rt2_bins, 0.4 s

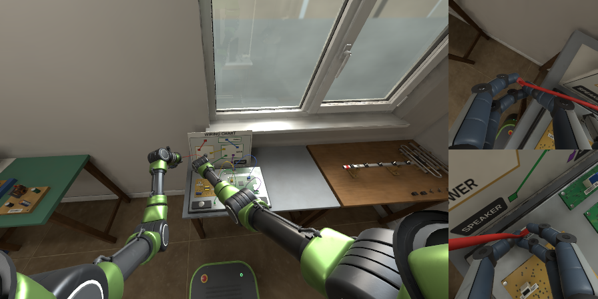R 695 67 815, 30 -33 -90, -53 -84 13, 0, tips 0 -8 144, 12 13 146, -12 -5 141. L 697 272 894, 33 25 -91, 44 -90 -9, 0, tips 0 7 142, 12 -14 148, -12 4 141. Base. Camera 112 -4 1668, 67 -5 -74, -7 -100 0

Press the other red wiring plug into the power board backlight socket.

0 128 127 128 149 123 132 255 128 128 128 128 128 128 128 128 128 128 128 128 128 128 128 255 128 128 128 128 128 128 128 128 128 128 128 128
